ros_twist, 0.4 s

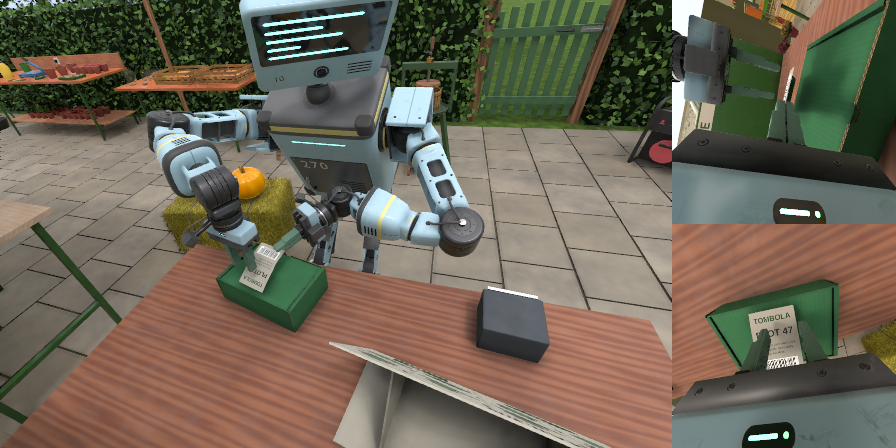R 550 -48 153, -1 0 -100, -16 -99 0, 40. L 473 4 144, 83 -51 -22, -23 3 -97, 0. Base. Camera 944 380 657, -72 -33 -62, -35 93 -9

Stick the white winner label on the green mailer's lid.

right_twist: {linear: {x: 0.023, y: 0.109, z: -0.011}, angular: {x: 0.00, y: 0.00, z: 0.00}}
right_gripper: {position: 0.040}
left_twist: {linear: {x: 0.001, y: 0.000, z: -0.022}, angular: {x: 0.00, y: 0.00, z: 0.00}}
left_gripper: {position: 0.000}
cmd_vel: {linear: {x: 0.000, y: 0.000}, angular: {z: 0.000}}
